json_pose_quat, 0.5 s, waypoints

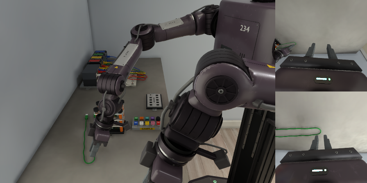R 647 -66 61, 41 -3 -91, 6 100 0, 18. L 555 295 249, 34 -17 -93, 47 88 1, 40. Base. Camera 653 575 640, -25 -85 -47, -95 30 -3
{"right": {"position": [0.647, -0.066, 0.061], "rotation": [0.208, 0.032, 0.978, -0.007], "gripper": 0.018}, "left": {"position": [0.555, 0.295, 0.249], "rotation": [0.187, 0.239, 0.952, -0.044], "gripper": 0.040}, "base": [0.000, 0.000, 0.000]}

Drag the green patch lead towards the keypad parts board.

{"right": {"position": [0.663, -0.071, 0.014], "rotation": [0.210, 0.048, 0.976, -0.011]}, "left": {"position": [0.555, 0.294, 0.249]}}
